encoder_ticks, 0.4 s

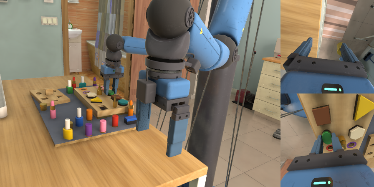R joints -8 -17 114 -8 -98 98, 317 -225 62, 0 -13 -99, 100 -1 0, 31. L joints 23 21 91 1 -113 -23, 505 385 185, 0 0 -100, 0 100 0, 94. Torso joints 793. Base. Camera 761 705 409, -52 -79 -32, -85 53 7
1952,1854,3345,1955,928,3158,31,2313,2289,3080,2055,767,1786,94,793,0,0,2048

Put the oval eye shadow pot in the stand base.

1956,1858,3338,1958,928,3155,46,2313,2289,3080,2055,767,1786,94,793,0,0,2048
